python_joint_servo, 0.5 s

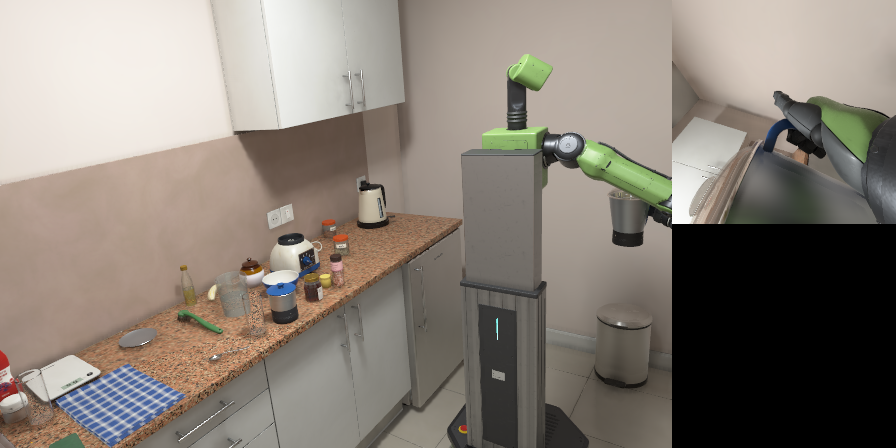R joints -29 64 91 72 159, 340 -303 1161, -16 93 33, 98 19 -8, 0, tips 65 95 79, 22 40 62, 5 41 57, -12 44 54. Torso joints 839. Base. Camera -1665 -565 1703, 74 61 -29, 60 -79 -11
arm.servo_j([-0.505, 1.119, 1.583, 1.257, 2.781])
arm.gripper.move(0.000)
arm.move_thumb(0.065, 0.095, 0.079)
arm.move_index(0.022, 0.040, 0.062)
arm.move_middle(0.005, 0.041, 0.057)
arm.move_ring(-0.012, 0.044, 0.054)
torso.move(0.839)
base.move(0.000, 0.000, 0.000)

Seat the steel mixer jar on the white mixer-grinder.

arm.servo_j([-0.512, 1.127, 1.591, 1.243, 2.788])
arm.move_thumb(0.065, 0.096, 0.080)
arm.move_index(0.023, 0.043, 0.056)
arm.move_middle(0.005, 0.045, 0.054)
arm.move_ring(-0.012, 0.046, 0.050)
base.move(0.023, 0.002, 0.184)
